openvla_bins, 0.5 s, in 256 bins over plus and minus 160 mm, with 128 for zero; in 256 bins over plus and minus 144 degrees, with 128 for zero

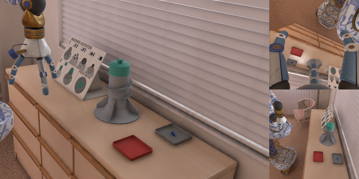R -317 -25 982, -7 92 39, -55 -36 75, 142, tips 0 -82 147, 71 41 147, -71 41 147. Base. Camera 741, 7 -92 -39

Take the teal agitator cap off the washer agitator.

128 128 128 128 128 128 255 128 128 128 128 128 128 128 128 128 206 41 131
